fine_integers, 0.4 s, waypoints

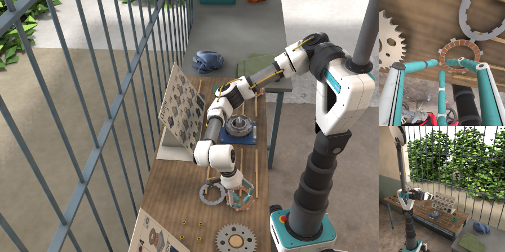R 404 133 56, -26 1 -97, -52 -84 13, 22, tips 0 -18 200, 15 8 199, -15 8 199. Base. Camera 683 931 1257, -9 -72 -68, -98 17 -5
40438,13282,5565,29305,-8559,-3901,2184,0,-1795,19965,1497,828,19905,-1474,829,19900,0,0,0

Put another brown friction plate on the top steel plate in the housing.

40170,13348,4528,29305,-8587,-3893,2534,0,-1909,19998,1694,933,19962,-1656,943,19958,-1,1,0
